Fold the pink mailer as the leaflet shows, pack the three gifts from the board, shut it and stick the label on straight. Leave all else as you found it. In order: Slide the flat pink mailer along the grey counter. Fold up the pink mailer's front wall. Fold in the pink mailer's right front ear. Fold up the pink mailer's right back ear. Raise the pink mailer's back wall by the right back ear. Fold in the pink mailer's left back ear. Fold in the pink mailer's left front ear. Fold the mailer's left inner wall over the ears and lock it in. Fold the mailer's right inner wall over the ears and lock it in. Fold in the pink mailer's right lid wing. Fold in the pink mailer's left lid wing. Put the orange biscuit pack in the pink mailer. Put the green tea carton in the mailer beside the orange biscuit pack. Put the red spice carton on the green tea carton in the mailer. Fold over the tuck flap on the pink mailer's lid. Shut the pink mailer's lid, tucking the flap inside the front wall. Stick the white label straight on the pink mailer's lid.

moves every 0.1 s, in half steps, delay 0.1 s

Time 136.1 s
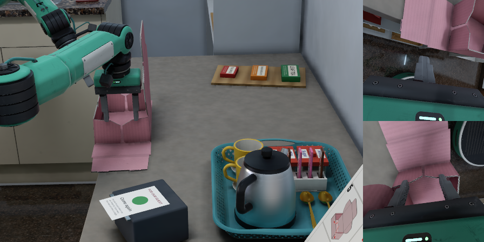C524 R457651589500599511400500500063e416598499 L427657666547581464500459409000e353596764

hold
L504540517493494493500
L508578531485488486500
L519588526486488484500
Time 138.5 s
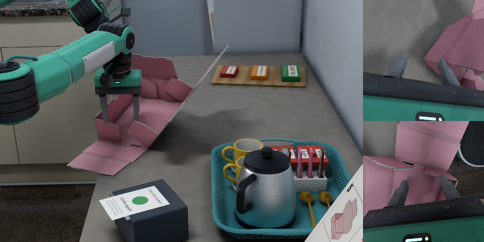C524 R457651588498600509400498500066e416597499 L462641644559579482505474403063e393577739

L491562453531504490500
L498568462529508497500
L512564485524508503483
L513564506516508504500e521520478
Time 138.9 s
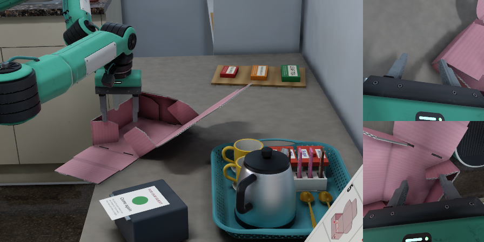C524 R456651589495599510400495498065e417598500 L464651638567574499506494400065e406577724

L520580518513506510463
L519580530513500514500
L519530512507500507479
L498492502
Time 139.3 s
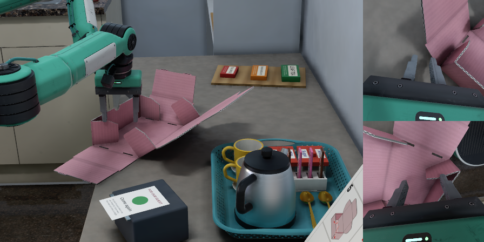C524 R456651589495599510400495499067e416598500 L467662640565576501503499400016e409582722

L494488501
L498494502
L500498500
L500498500
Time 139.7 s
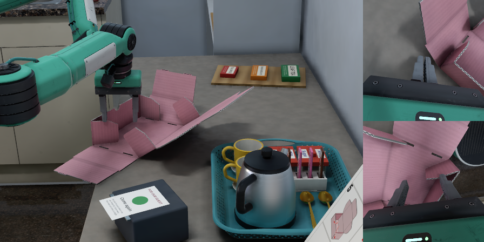C524 R456651589495599511400495499066e416598500 L467660640564577502503500400003e409580722

hold
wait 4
L500502500
hold
hold
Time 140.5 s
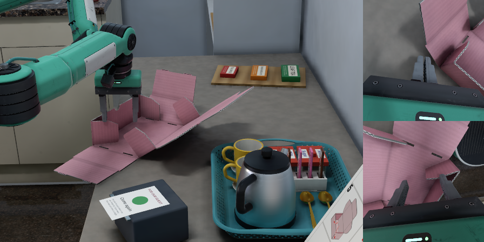C524 R456651589495599510400495499066e416598500 L467660640564577502503500400003e409580722

hold
R504526502499502488500 L492488497491508509495
R504524502500502484500 L487474492482516518500
R502522502500502482500 L485468492479520524500
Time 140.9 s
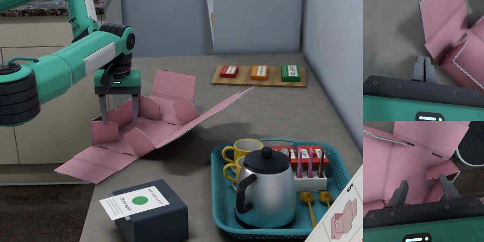C524 R456651589498599510400498499066e416598500 L466658640561579496499496400000e407580724

R504522500500504482500 L487470492481522526500
R504520500500504482500 L489470491483522524500
R502520500502502484500 L489472491485522524500e484488512
R504522500501502488500 L491476491491522525500
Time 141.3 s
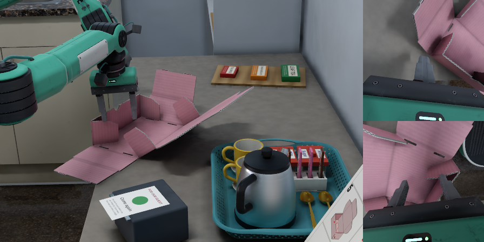C524 R456650589506599510400506500065e416597498 L463652638543587476485481403000e400577731

L493478491497522524500
L493480487501522524500
L496482481505522523500
L500484468507524523500
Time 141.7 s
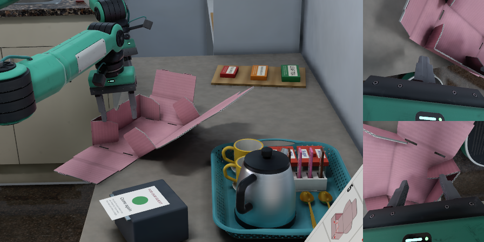C524 R456650589508599510400508500065e415597497 L461646636522593469473475407000e400575731

L503486456509526523500
L508490451509526523500
L512494449509524525500e549502421
L518512450507524527500e552516413
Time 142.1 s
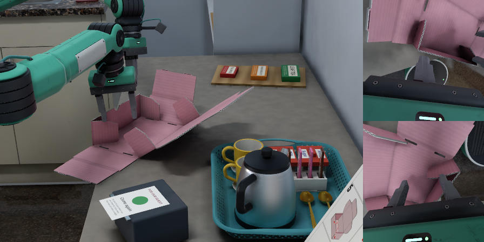C524 R456650589508599510400508500065e415597498 L462644626499596473460475412000e409575720

L522526452505524527500
L516546466503518523500
L508558481502510514500
L499568494503504508500e517538472
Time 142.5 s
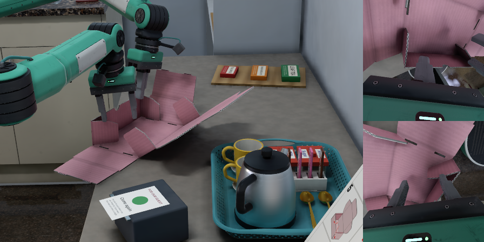C524 R456650589508599511400508500065e415597498 L466651617478595478452470418000e419581702

L492572503504500504500e510532487
L483558510502498502500
L474538517500496502500
L469516525500486500500
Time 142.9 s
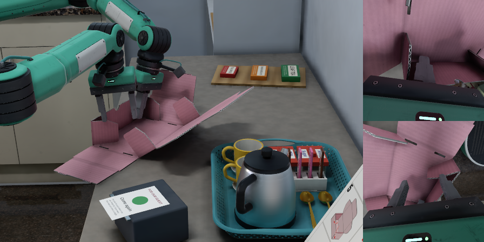C524 R456650589508599511400508500065e415597497 L463664618474594480453469417000e421588700

L463506528500474500500
L459500527500468500500
L459498525500468500500e474482547
L459498521500468500500
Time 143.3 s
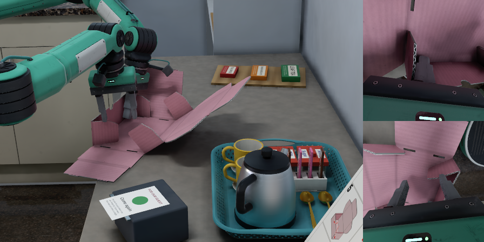C524 R456650589508599510400508500065e415596497 L455666623479595475470470410000e417588710

L458500519500468500500
L458500517500468502500
L458500515500472502500
L475500511498482502500
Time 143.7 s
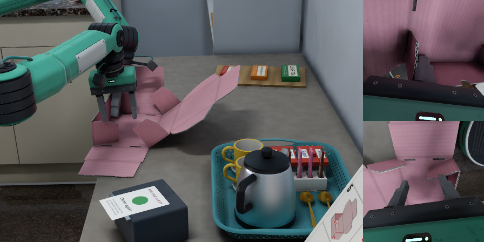C524 R456650589508599511400508501064e415597497 L446666627486595471492470405000e411584719

L491500507
hold
hold
R501504492500506498512 L521492496507500495512e510484479
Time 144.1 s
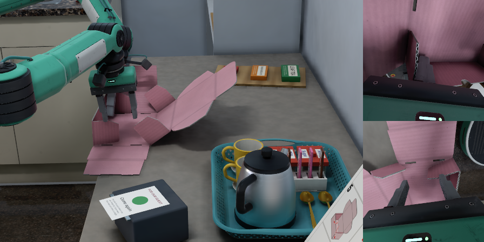C524 R456650589508599511400508501064e415597497 L444666627487594470497469405000e409583722

R502484484502510502534 L540484488513502489533e521472456
R506466479503508508500 L551486480520502486500e529472441
R515458478502504514513 L549494479524500485524e532474429
R537466480502502518500 L540500484528500487500e531474425
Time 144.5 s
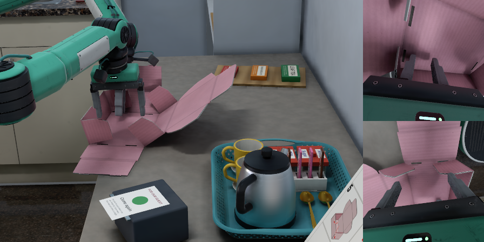C524 R458645586503599512400502506108e414595496 L453664625494598481494481402042e413578715

R556484484500500520500 L528506487527502491500e527480427
R568508488500494518500 L515518494521502494500
R564528489500488516500 L504528496512500497500
R531538493499488510500 L498530500506500499500
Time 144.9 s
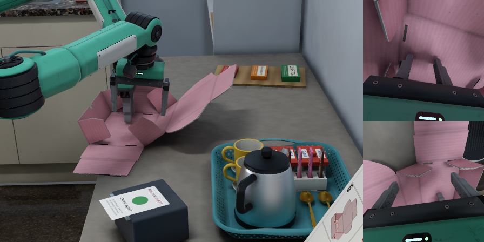C524 R471644582488598512401487503109e417595502 L458667622500600498493498400044e418573701

R496540498500492504500 L498526500
R488528499 L498528502
R498512500500498500500
hold
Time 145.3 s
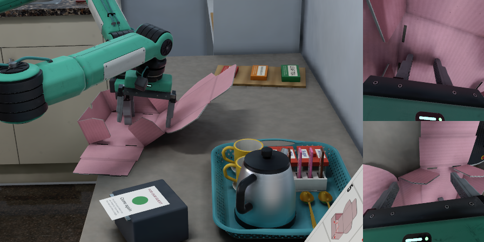C524 R471650582484598511401484498109e419599505 L458668622501600500493500400044e419574699

hold
hold
R490500497500512500500 L498534502
R478500495500520500500 L498536502
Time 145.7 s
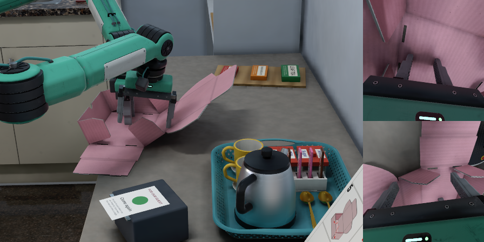C524 R471651582484598511401484499109e419600506 L458668622501600500493500400044e419574699

R466492496502512500500 L498538502
R460486501
R455484507502500504500
R452488511499502506500
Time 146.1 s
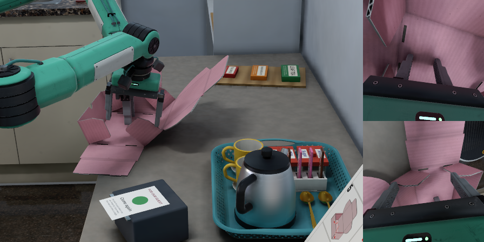C524 R463648581485598514401484507110e416599500 L458668622501600500493500400044e419575699

R450496514499508508500
R452502517499512508500
R458512513499512508500
R467518510497508506496
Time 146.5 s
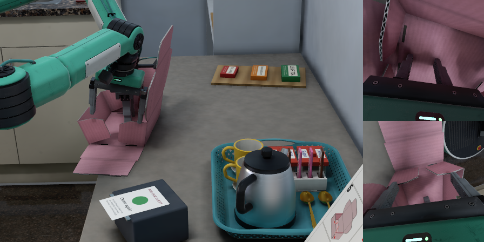C524 R453647584483598514403481513110e415599497 L458668622501600500493500400044e419575699

R477524505496504496500
R486528502497502488491e493498487
R492526501499500492500
R500518500500500502491
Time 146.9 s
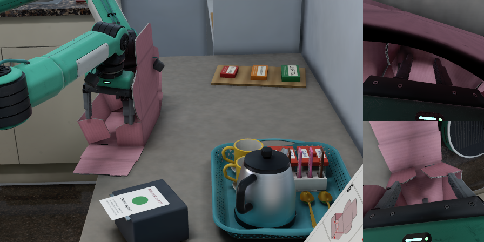C524 R450649585493599513402491517100e414598495 L458668622501600500493500400044e419575699

R504518500499500506500
R504518500500500504491
R506518499498500502500
R504520500498498500491
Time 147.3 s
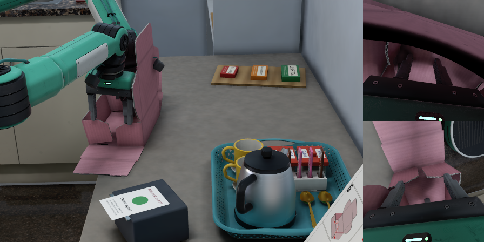C524 R451650585494599512402492517082e414597495 L458668622501600500493500400044e419575699

R506520499498498496500
R502522500499498494491
R502524502498500496500
R497524506500500500500
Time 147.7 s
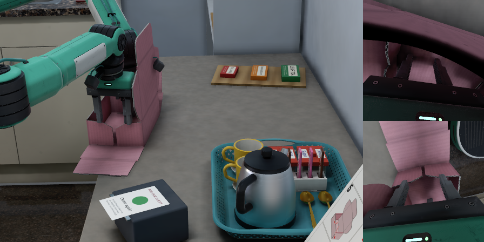C524 R453650585501599511401499517065e414597495 L458668622501600500493500400044e419575699

R495524506
R495524506500498502500
hold
hold
R496532504 L498508502500508500500
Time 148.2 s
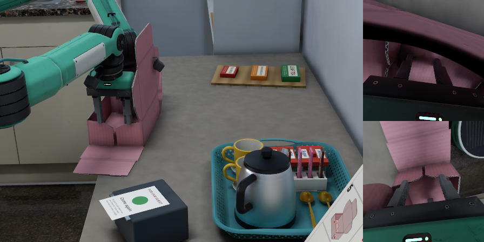C524 R453651585501599511401500517064e414597495 L458668622501600500493500400044e419575699

R496538504 L498478502500516500500
R494538503 L500442504496516498500e484472518
R494538503 L503414508491508493500e474458531
L508408515487502486500e466460548
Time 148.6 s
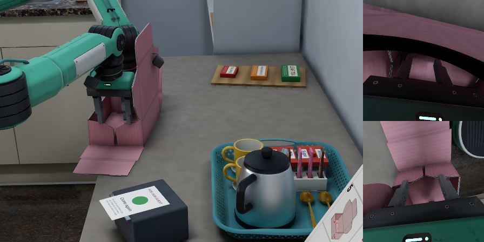C524 R454651585502599511401500517062e414597494 L458662622501600498485499401044e417572701

L511410523484500482500e459466562
L514416538480498482500e451478575
L516422552476498483500e444492588
L519438567476498485500e441508592
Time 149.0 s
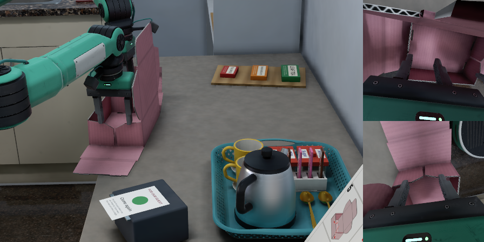C524 R454651585502599511401500517062e414597494 L460642628513598487484489402044e408564714

L522454575474496485500e439524592
L525480581474494485500e437542591
L526500588474494483500e436552585
L528514588474492483500e435560579
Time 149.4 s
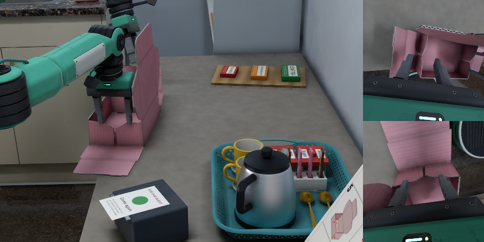C524 R454651585502599511401500517062e414597494 L465632644526591468484472405044e394569735

L529522584474492483505e438560567
L530542572476492483500e450558551
L530556554480492486500
L520556520487494492500
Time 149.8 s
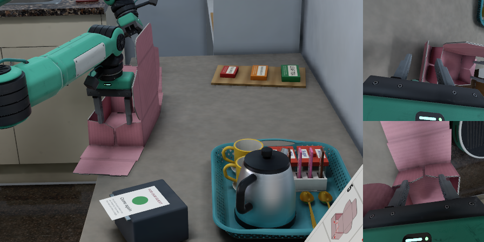C524 R454651585502599510401500517062e414597494 L472637662539579453485456412049e381581750

L508546485492496497500
L499528456
L493508441500500498509e533486476
L491494437502500498500e533478474
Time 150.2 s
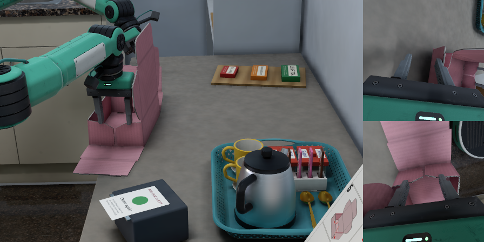C524 R454651585502599510401500517062e414597494 L474647661544574449486450415049e381587750

L491488441506500499513e536474468
L489482440514500498500e536462464
L486480430523500495500e546454451
L485480422525502495500e551452441
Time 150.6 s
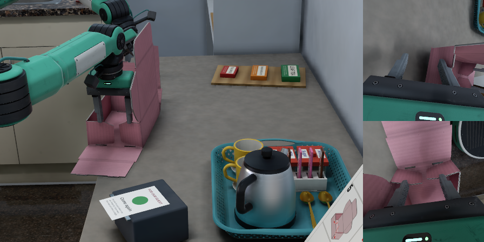C524 R453650586502600510401500516067e414597495 L473643652546576454487454412062e387581745

L485488418523504497500
L494496449516502498500
hold
L500498502
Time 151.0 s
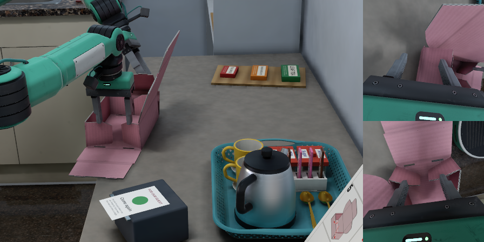C524 R453651585502599511401500516066e414597495 L470640638548581466485469406067e396572734

L500500500
R498538500500500504506
R498536498
R498534498
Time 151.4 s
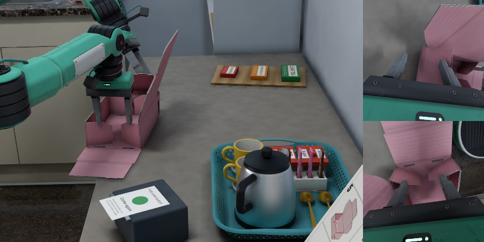C524 R453651585502599511401500516066e414597494 L470640638548581466485469406067e396572734

R497532494
R495530493
hold
hold
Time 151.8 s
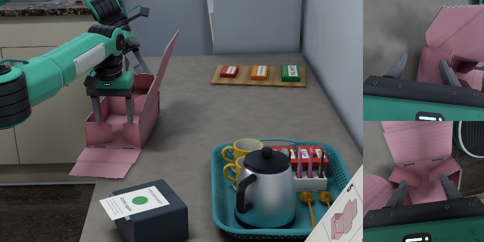C524 R453651586502599511401500516070e414597494 L470640639548580465485469406067e396572735

R495524491
R495520489
R496520485
R494520481
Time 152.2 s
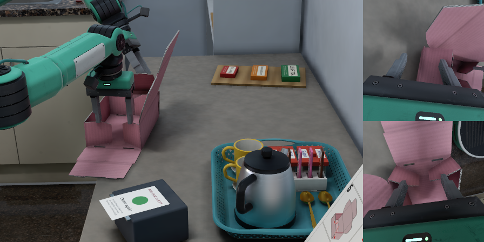C524 R453651585501599512401500516071e413597494 L470640639548581465485469406067e396572735

R494522479
R494524479
R496526485
R497530492
